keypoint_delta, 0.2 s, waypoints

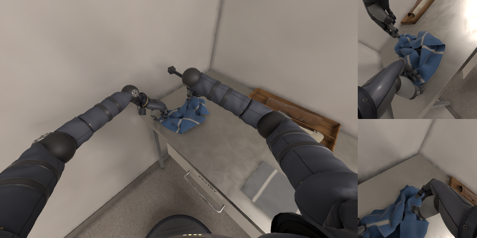R 64 469 558, -14 99 10, 55 0 84, 11, tips 15 29 124, 15 65 125, 6 44 74, -10 40 66, -21 39 60. L -101 562 497, 1 100 0, -91 1 -42, 19, tips 15 -29 124, 21 -64 125, 4 -64 125, -13 -63 122, -28 -67 110. Base. Head -8 49. Camera 1438, 0 75 66, 100 0 0

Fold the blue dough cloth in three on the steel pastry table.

R500500501502501503497501496t500500500i499500500m500499500r500499500l500500499 L501505501505500501492501495t500496500i500505500m500505500r500506500l500506500 B500500500
